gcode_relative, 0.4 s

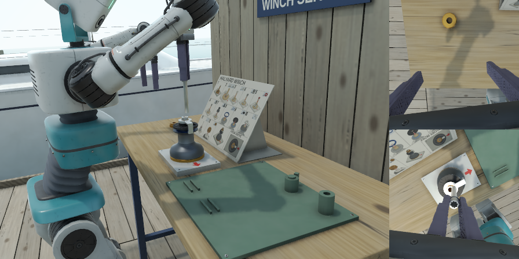R 385 -94 303, 0 -1 -100, -72 -69 1, 18. L 450 380 218, 0 0 -100, 0 -100 0, 128. Base. Camera -129 -1034 429, 48 83 -28, 86 -51 -5

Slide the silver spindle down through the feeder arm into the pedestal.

T1 G91 G1 X-2.1 Y11.9 Z-3.7 A0.0 B0.0 C0.0 S10.2
